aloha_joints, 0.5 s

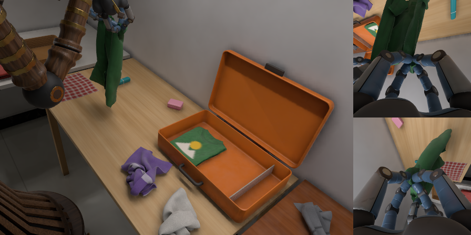R joints -12 15 -14 129 8 -114 -95, 593 20 467, 41 27 -87, -60 80 -3, 11, tips 0 -16 175, 12 0 173, -2 15 174, -13 -2 173. L joints 66 40 -85 136 41 -98 -13, 589 153 465, 42 -26 -87, -36 83 -43, 8, tips 0 15 176, 14 2 174, 2 -13 175, -12 1 174. Torso joints 610. Base. Camera 101 -931 850, 52 59 -61, 79 -61 8
[1.149, 0.702, -1.476, 2.369, 0.718, -1.711, -0.221, 0.04, 0.000, 0.015, 0.176, 0.014, 0.002, 0.174, 0.002, -0.013, 0.175, -0.012, 0.001, 0.174, -0.210, 0.268, -0.248, 2.247, 0.138, -1.987, -1.661, 0.06, 0.000, -0.016, 0.175, 0.012, 0.000, 0.173, -0.002, 0.015, 0.174, -0.013, -0.002, 0.173, 0.610, 0.000, 0.000, 0.000]

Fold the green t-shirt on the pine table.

[1.162, 0.683, -1.488, 2.397, 0.709, -1.764, -0.161, 0.00, 0.000, -0.001, 0.165, -0.008, 0.000, 0.159, 0.000, 0.010, 0.159, 0.010, 0.000, 0.160, -0.077, 0.286, -0.384, 2.241, 0.233, -2.009, -1.651, 0.00, 0.000, -0.001, 0.166, -0.007, 0.000, 0.160, 0.000, -0.006, 0.160, 0.007, 0.000, 0.160, 0.610, 0.000, 0.000, 0.000]
